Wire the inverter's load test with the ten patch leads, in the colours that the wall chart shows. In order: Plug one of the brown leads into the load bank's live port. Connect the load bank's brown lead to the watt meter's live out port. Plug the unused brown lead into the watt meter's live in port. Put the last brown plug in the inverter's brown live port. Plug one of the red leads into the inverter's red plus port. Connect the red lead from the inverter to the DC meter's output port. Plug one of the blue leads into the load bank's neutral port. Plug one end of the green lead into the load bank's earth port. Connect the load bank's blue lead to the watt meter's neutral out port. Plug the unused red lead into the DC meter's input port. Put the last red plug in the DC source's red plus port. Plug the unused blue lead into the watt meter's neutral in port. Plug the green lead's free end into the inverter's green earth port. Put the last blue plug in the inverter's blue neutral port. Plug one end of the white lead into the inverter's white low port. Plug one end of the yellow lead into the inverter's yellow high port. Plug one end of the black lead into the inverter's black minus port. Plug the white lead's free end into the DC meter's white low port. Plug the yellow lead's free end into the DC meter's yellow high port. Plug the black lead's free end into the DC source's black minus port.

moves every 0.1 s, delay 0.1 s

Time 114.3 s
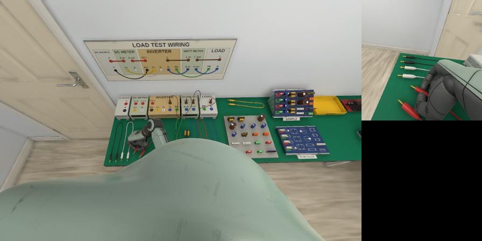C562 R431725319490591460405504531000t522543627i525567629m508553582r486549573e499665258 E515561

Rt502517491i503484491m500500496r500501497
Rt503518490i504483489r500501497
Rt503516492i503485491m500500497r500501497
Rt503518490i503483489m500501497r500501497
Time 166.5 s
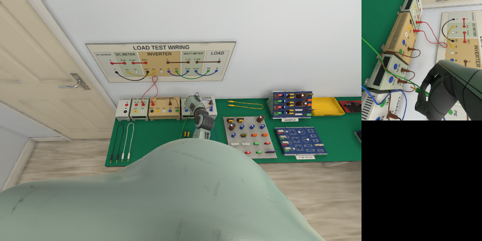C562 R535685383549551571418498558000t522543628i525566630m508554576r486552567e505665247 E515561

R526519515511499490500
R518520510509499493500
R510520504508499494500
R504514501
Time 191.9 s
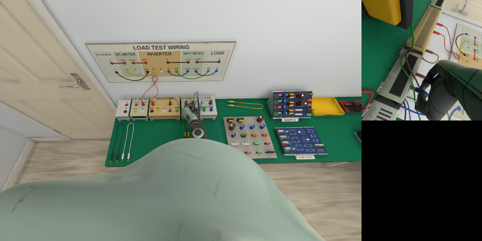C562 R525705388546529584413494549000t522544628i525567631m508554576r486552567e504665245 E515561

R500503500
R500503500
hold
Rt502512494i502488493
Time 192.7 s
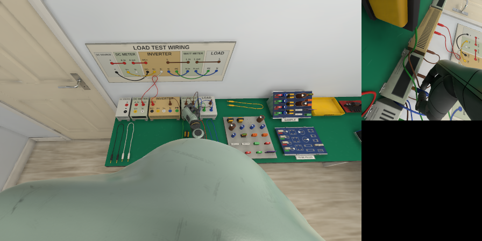C562 R525706388546529584413494549000t522544628i524567631m508554576r486552567e504665246 E515561

R500502500t505526484i506475482
R501503499
R501504499t505526483
R500505499t505526483i506474481
R501507499
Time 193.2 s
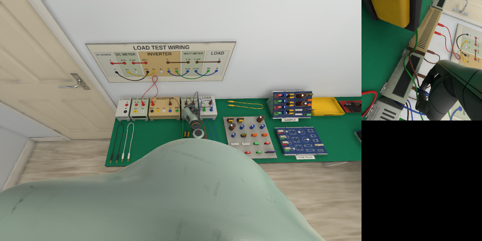C562 R525706388546529584413494549000t522545628i524568632m508554576r486552567e504665246 E515561

R501509499
R501509499
R501511498
R502512498
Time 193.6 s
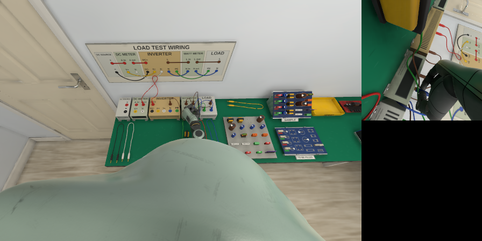C562 R525708388546529584413494549000t521546628i524568632m508554576r486552567e505665247 E515561

R502514498
hold
hold
hold
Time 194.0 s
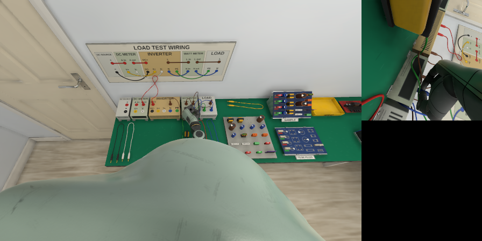C562 R525710388546529584413494549000t520546628i524568632m508554576r486552567e505665247 E515561

R501505499t506525484
R500501500500500500500t505517489i504482487m500499504r500499504
R500500500t503502497i501497495m500499507r500498506
Rt502492501i499507499m500499512r500496509
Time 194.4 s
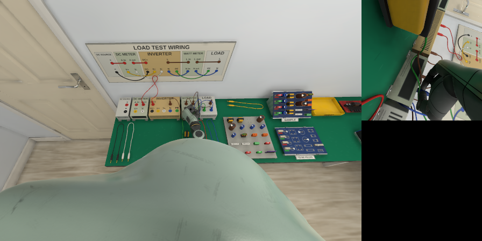C562 R525709387546529584413493549000t521545628i525568631m508553580r486550571e504665246 E515561

R500501499t502490501i499508499m500499509r500497508
Rt501490502i499508501m500499505r500499506
Rt500496500i500503500m500500502
Rt499500500
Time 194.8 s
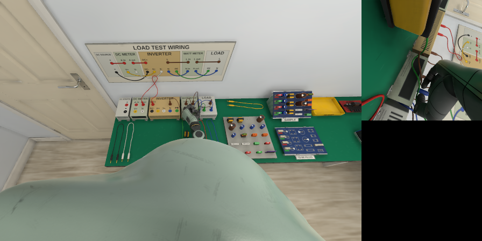C562 R525709387546529584413494549009t523536629i524577630m508552588r486548579e504665246 E515561

R499500498i500499500
R497499496t500501500
R495497492
R494494488
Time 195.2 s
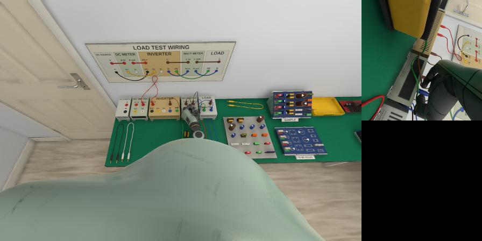C562 R524709385546529584413494549008t522537629i524576630m508552589r486548579e504665244 E515561

R492490484
R490486481
R491484484
R494484488
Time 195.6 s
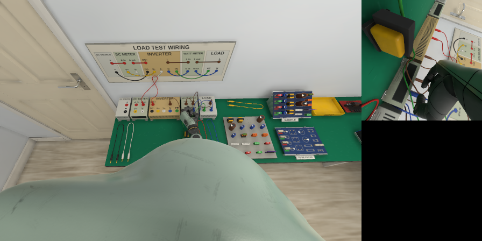C562 R520704378546529584413494549008t522537629i524576630m508552589r486548579e502665234 E515561

R497490494
hold
hold
hold
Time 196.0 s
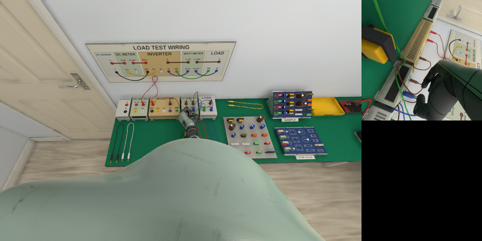C562 R519701376546529584413494549008t522537629i524576630m508552589r486548579e501664232 E515561

hold
R500496500e500495501
R500488500e500488501
R500481500e500482500
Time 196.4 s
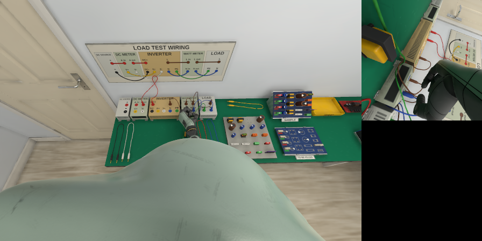C562 R519701376546529584413494549008t522537629i524576630m508552589r486548579e501663232 E515561

R500476500e500480500
R500475500e500480500
R500477500e500480500
R500480500e500480500
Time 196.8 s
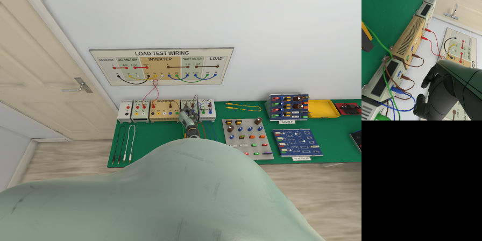C562 R519699376546529584413493549008t522537629i524576630m508552589r486548579e501664232 E515561

R500481500e500480500
R500481500e500480500
R500480500e500480500
R500483500e500480501
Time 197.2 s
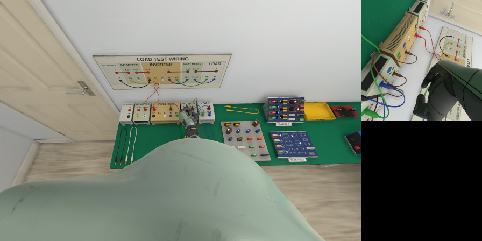C562 R519699376546529584413494549008t522537629i524576630m508552589r486548579e501663232 E515561

R500490500e500483502
hold
hold
hold
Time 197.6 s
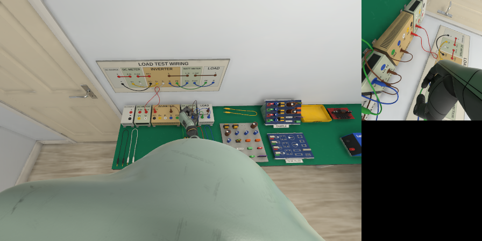C562 R519701376546529584413494549008t522537629i524576630m508552589r486548579e501665232 E515561

hold
hold
R501502496498497500500t500502500i500498500
R503504492496494499500t500503499i500496499
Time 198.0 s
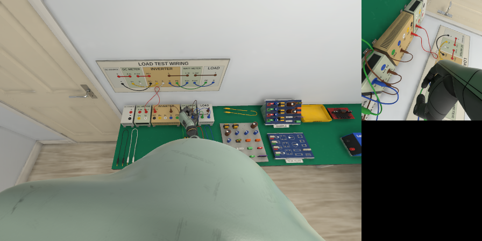C562 R519701375544530585412494548007t522537629i524576630m508552589r486548579e501664232 E515561

R505507488495492498500t500499500i500499500
R506509485493490498500t500501499i500498499
R507510483491488498500t500500501i500501500
R508511481489488497500
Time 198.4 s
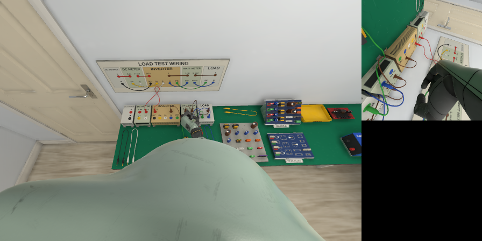C562 R521706369532537587406501534005t522538628i524573630m508552589r486548579e499664233 E515561

R509513480487488497500i500501501
R508513481486489497500
R508512481485490497500
R508511481484491497500
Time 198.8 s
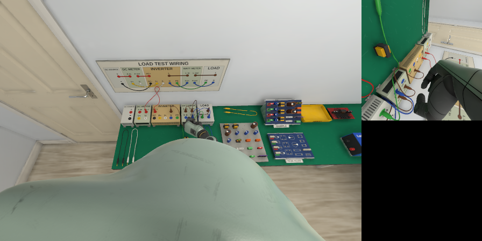C562 R524712359518555581402512513005t522538629i524574631m508552589r486548579e499665237 E515561

R507511482483492497500
R507512483483492497500
R507511483483493497500
R507511483482495497500
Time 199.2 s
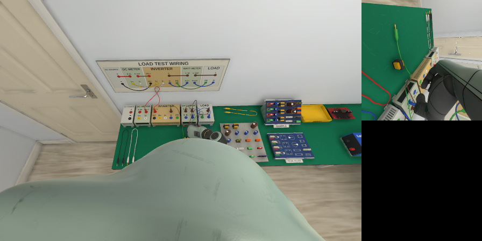C562 R527718350512574567402518498005t522538629i524574631m508552589r486548579e502665243 E515561

R506511484482496497500
R506511484482496497500
R506511484482496497500
R506510485482497496500
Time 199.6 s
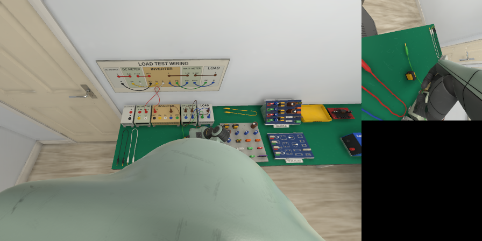C562 R529723342512587549403520488005t522538629i524574631m508552589r486548579e507665250 E515561

R505510485482498496500
R505510486482499496500
R505511485482500496500
R505511485482500496500
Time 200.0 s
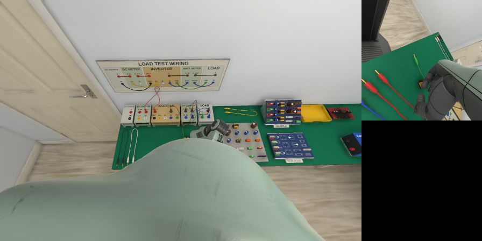C562 R532729334517596524404522481005t522538629i524574631m508552589r486548579e510665256 E515561

R506510486482501496500
R505510487482501496500
R504509488484501496500
R503507489487502497500
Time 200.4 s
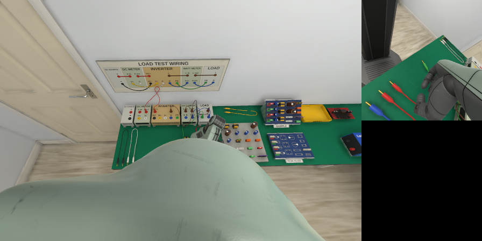C562 R535734326524597495405522476005t522538629i524574631m508552589r486548579e513664263 E515561

R503505492491502498500
R502503495494501498500
R501501497496500499500
hold
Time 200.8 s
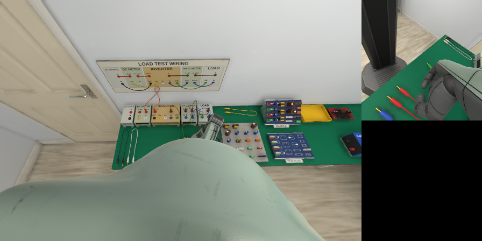C562 R536735324525596487406522475005t522538629i524574631m508552589r486548579e514663267 E515561

hold
R503507493498498500500
R506514485495496501500
R507521482492494501500
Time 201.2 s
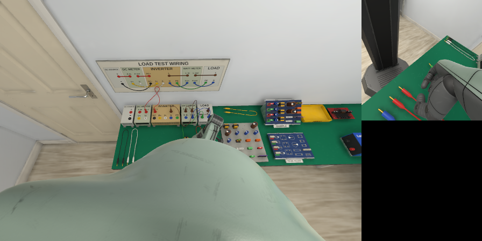C562 R537738320525595484406520471005t522538629i524574631m508552589r486548579e514663267 E515561

R507524483491493501500
R505524489492494501500
R503521494494496501500
R501516498497498500500
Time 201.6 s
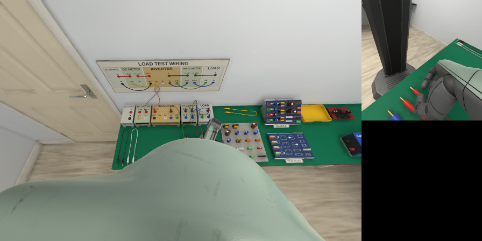C562 R539749314525593474409514461005t522538629i524574631m508552589r486548579e517661273 E515561

R500512499
R500508500
R499505500
R496502500499500503500
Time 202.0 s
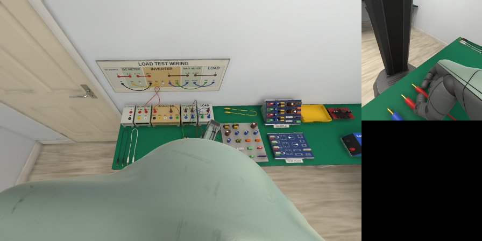C562 R539752314525593474409513460005t522538629i524573630m508552589r486548579e518660276 E515561

R493501499498500505500
R492501499498500506500
R492501498498500506500t500500499
R495501498498500504500
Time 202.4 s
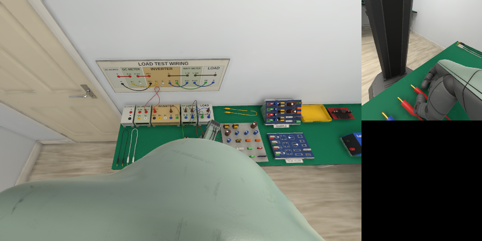C562 R536753314518594471408505460006t523538629i524574631m508552589r486548579e519659278 E515561

hold
R501501500
R503501501t499501500
R503501501
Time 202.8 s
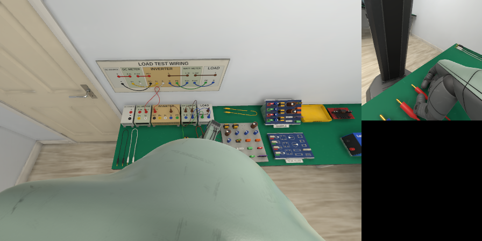C562 R536753314517594470408503460006t522538628i524574631m508552589r486548579e520658280 E515561

hold
hold
Ri500498500
Rt500504500i500495500
hold
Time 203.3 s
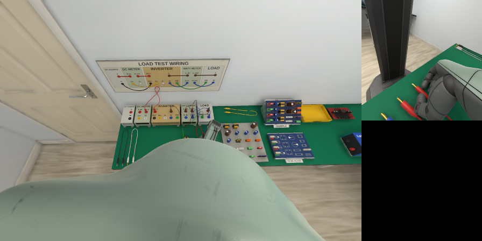C562 R536753314516594470408503460002t522540628i524571630m508552589r486548579e521658280 E515561

Ri500495500
Rt500498500i500499500
Rt501507496i501492496m500500498r500501499
Rt503516491i503485491m500500496r500500497
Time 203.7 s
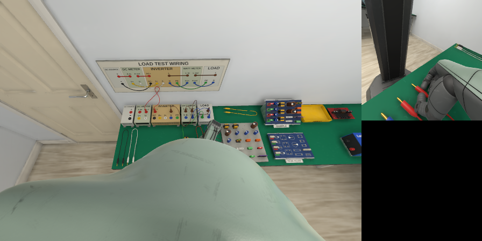C562 R536753314517594470408503460000t522543627i525567629m508552588r486549579e521658280 E515561

Rt503522488i504481488r500500496
Rt503516492i503486491m500500496
Rt502513495i503487494m500500496r500500497
Rt501508497i501491496m500500496r500500497
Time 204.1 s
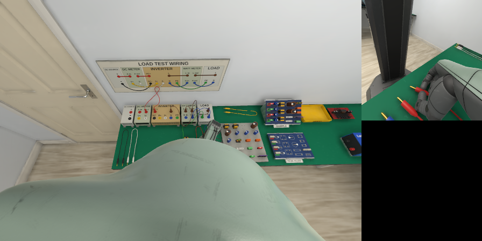C562 R536753314517594470408504460000t522544627i529567630m508552582r486548574e521658280 E515561

Rt501509496i499490495m500500496r500501497
Rt503512494i499489494m500500496r500501497
Rt503514493i502487492m500500496r500501497
Rr500501497
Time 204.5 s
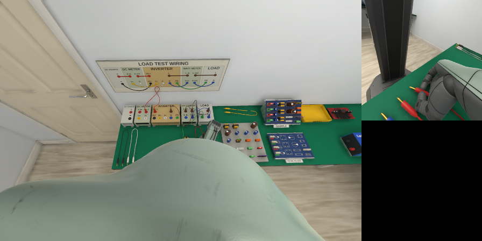C562 R536753314517594470408504460000t522544627i525567630m508552577r486550570e521658280 E515561

Rm500501498r500501497
Rt502512494i502489493r500501498
R500499500500501499500t503515492i503486491m500502499r500502498
R500496500502501497500t503517491i503484490m500501499
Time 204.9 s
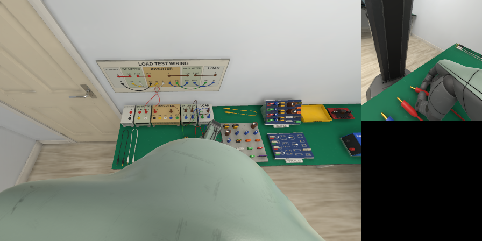C562 R536753314517594470408504461000t522544627i525567630m508554576r486551567e520658280 E515561

R500490499503502495500t503515492i503486491
R500484499504504493500t502510495i501490494m500500499r500501499
R500480499505505491500
R501477500506505489500t502512494i502488493
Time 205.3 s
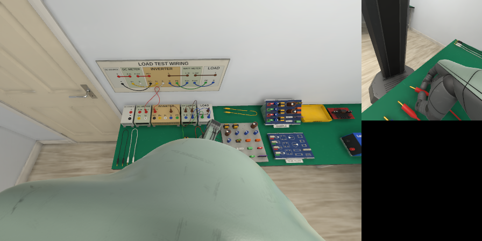C562 R537746314525593475407516466000t522544628i525567630m508554575r486553566e515662269 E515561

R503474500507506487500t503515492i503486491r500499501
R504472500508506487500t503517491i504484489m500500501
R504472500508506486500t503519489i504482487
R505471499508507486500t503520489i504481487
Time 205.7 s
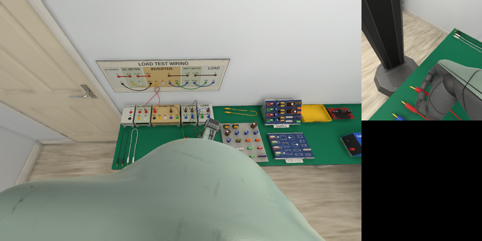C562 R539734314542589483410538478000t522544628i525567630m508554575r486552567e509665257 E515561

R505469500508507487500
R505468500508506487500
R506467500509506486500
R506467500509507486500
